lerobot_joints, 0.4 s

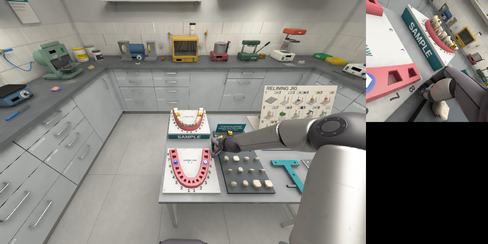R joints 131 28 12 108 33 11 -71, 532 -164 -3, 0 0 -100, 97 26 0, 0, tips 12 32 105, 13 46 106, 6 37 58, -8 34 52. Torso joints 763. Base. Camera 134 0 566, 74 1 -67, 2 -100 0
{"j1.pos": 131.0, "j2.pos": 27.5, "j3.pos": 12.2, "j4.pos": 107.9, "j5.pos": 33.3, "j6.pos": 11.5, "j7.pos": -70.6, "grip.pos": 0, "thumb_x.pos": 12.3, "thumb_y.pos": 32.1, "thumb_z.pos": 104.6, "index_x.pos": 13.4, "index_y.pos": 46.4, "index_z.pos": 106.3, "middle_x.pos": 5.6, "middle_y.pos": 36.8, "middle_z.pos": 57.9, "ring_x.pos": -8.4, "ring_y.pos": 33.9, "ring_z.pos": 52.0, "t1.pos": 762.5, "forward.pos": 0.0, "left.pos": 0.0, "turn_left.pos": 0.0}

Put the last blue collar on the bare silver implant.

{"j1.pos": 132.2, "j2.pos": 26.8, "j3.pos": 11.3, "j4.pos": 108.2, "j5.pos": 34.0, "j6.pos": 10.6, "j7.pos": -70.5, "grip.pos": 0, "thumb_x.pos": 13.3, "thumb_y.pos": 39.8, "thumb_z.pos": 102.1, "index_x.pos": 15.2, "index_y.pos": 38.2, "index_z.pos": 103.4, "middle_x.pos": 5.5, "middle_y.pos": 36.8, "middle_z.pos": 55.8, "ring_x.pos": -8.3, "ring_y.pos": 34.9, "ring_z.pos": 49.4, "t1.pos": 762.4, "forward.pos": 0.0, "left.pos": 0.0, "turn_left.pos": 0.0}
